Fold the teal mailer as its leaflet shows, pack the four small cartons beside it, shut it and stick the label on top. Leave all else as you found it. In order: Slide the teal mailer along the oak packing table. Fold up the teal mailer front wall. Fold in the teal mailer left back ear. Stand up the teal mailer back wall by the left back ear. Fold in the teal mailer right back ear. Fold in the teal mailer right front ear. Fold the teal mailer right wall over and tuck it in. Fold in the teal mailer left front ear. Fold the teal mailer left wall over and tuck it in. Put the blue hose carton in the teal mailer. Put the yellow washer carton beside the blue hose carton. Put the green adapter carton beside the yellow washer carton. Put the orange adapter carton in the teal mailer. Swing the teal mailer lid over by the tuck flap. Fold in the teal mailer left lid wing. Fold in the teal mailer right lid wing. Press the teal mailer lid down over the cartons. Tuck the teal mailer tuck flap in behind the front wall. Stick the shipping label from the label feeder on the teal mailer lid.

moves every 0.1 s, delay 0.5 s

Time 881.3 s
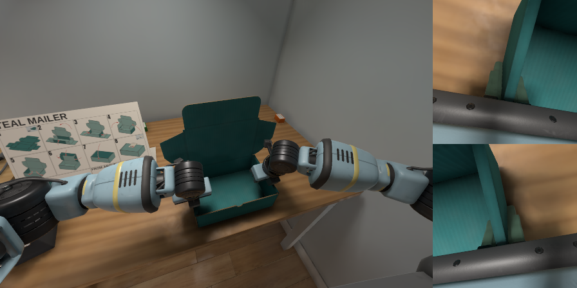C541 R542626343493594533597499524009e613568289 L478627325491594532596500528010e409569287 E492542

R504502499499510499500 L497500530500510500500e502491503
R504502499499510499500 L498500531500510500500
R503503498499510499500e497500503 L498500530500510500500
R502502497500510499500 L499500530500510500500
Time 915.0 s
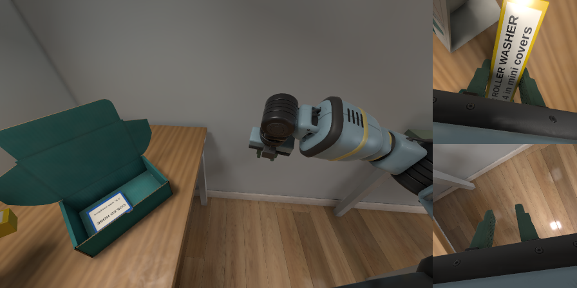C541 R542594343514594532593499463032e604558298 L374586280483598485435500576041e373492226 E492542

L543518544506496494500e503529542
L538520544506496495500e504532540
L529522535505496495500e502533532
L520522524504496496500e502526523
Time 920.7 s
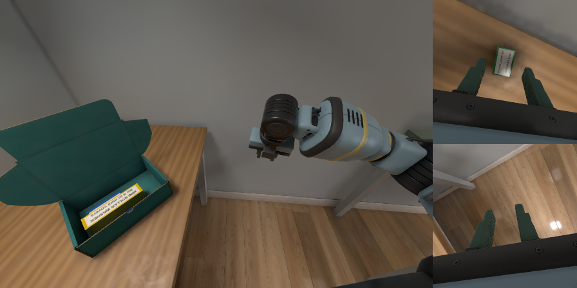C541 R542594343514594532593499463032e604558297 L306611247472596498492500600056e359515197 E492542

L499527499500500500497
L500523499
L500517500500500500497
L500509500
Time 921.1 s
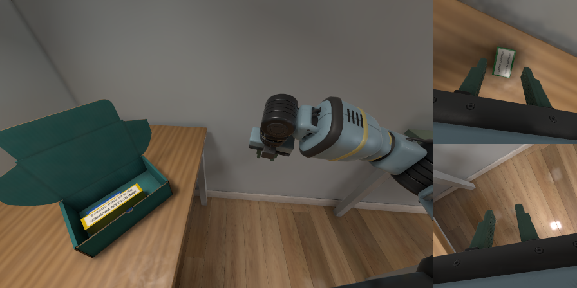C541 R542594343514594532593499463032e604558298 L306615247473596497492500600050e358518198 E492542

L500502500500500500497
L500500500
L500500500500500500497
hold
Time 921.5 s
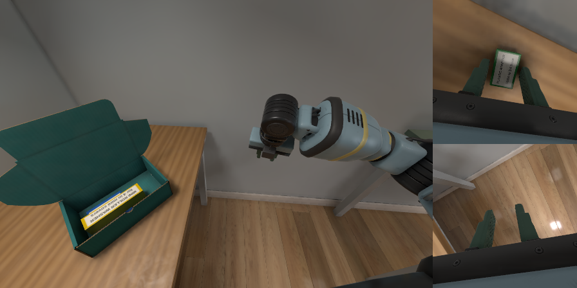C541 R542594343514594532593499463032e604558298 L305625247473596497491500600047e356523200 E492542

L500500500500500500497
hold
L500500500500500500497
hold
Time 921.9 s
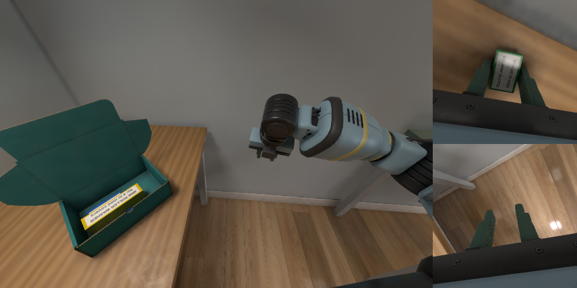C541 R542594343514594532593499463032e604558298 L305627247473596497491500600038e356525200 E492542

hold
L501480502499501501500
L503459505497501503500
L509447511494504504500
L516446518491506505500e508477499
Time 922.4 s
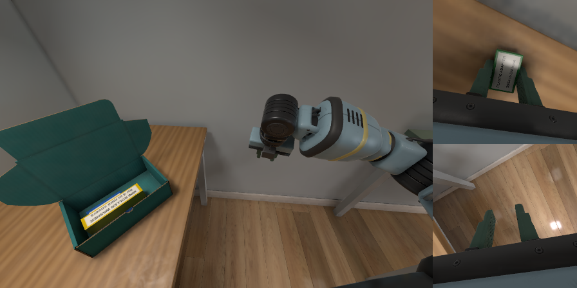C541 R542594343514594532593499463032e604558298 L305627247473596497491500600035e356525200 E492542

L517445522490507506500
L518445524489508505500
L521447524490508504500
L525449525491507504500
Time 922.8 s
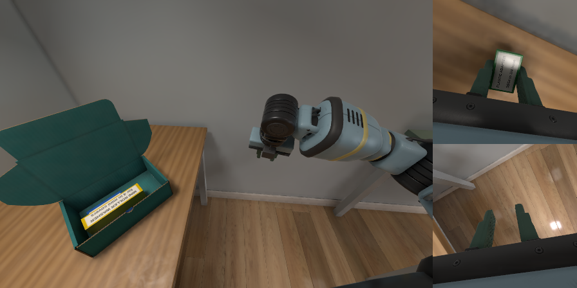C541 R542594343514594532593499463032e604558298 L307613249469595494494504600035e358516199 E492542

L532456526491507503500
L540465527491508502500
L548477526492508501500
L553488525494507501500
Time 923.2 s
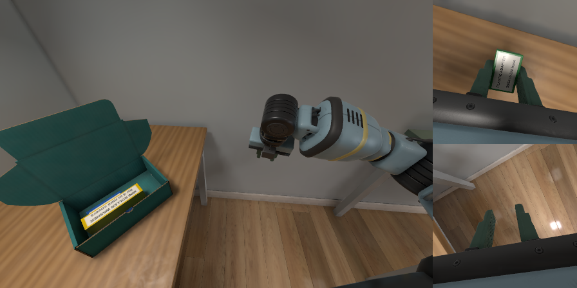C541 R542594343514594532593499463032e604558298 L314592258461591485503518598035e361510200 E492542

L556499523495507500500
L558508521496507499500
L558515520497508498500e512489535
L557518519498508497500
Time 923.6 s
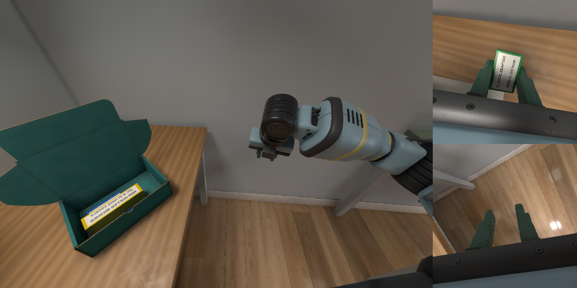C541 R542594343514594532593499463032e604558298 L330574268455586478513531594035e364502207 E492542

L558519519499508495500
L558520519500508495500e509503536
L558520521502508494500e504512535
L557520522503508493500e502519535
